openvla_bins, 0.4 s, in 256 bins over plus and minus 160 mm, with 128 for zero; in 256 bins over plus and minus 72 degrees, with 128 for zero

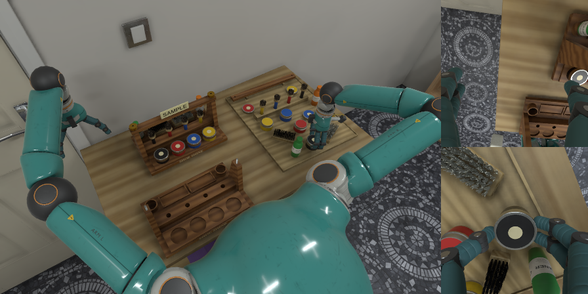R 359 -29 1124, 2 61 79, 1 79 -61, 47, tips 0 -32 145, 12 32 146, -12 31 146. L -422 -19 906, 1 61 79, 82 -46 35, 126, tips 0 75 145, 12 -74 147, -12 -74 147. Base. Camera 924, -1 -61 -79

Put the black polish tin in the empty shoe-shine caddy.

116 99 77 128 126 126 64 128 129 128 128 127 128 128 127 128 128 128 128 128 128 128 255 128 128 128 128 128 128 128 128 128 128 128 128
